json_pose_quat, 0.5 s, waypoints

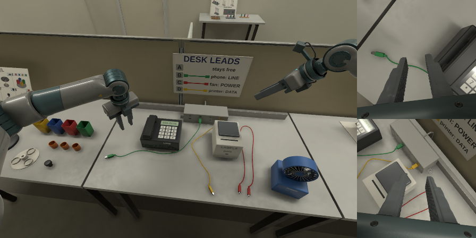R 687 -269 324, 39 42 -82, 73 -68 -1, 35. L 595 306 171, 13 16 -98, 75 -66 0, 33. Base. Camera 132 9 719, 69 8 -72, 11 -99 0
{"right": {"position": [0.687, -0.269, 0.324], "rotation": [0.122, -0.875, -0.378, -0.276], "gripper": 0.035}, "left": {"position": [0.595, 0.306, 0.171], "rotation": [0.044, -0.906, -0.411, -0.094], "gripper": 0.033}, "base": [0.000, 0.000, 0.000]}

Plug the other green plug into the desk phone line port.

{"right": {"position": [0.651, -0.311, 0.258], "rotation": [0.194, -0.793, -0.476, -0.327]}, "left": {"position": [0.550, 0.339, 0.150], "rotation": [0.095, -0.726, -0.674, -0.098]}, "base": [0.001, 0.000, 0.000]}
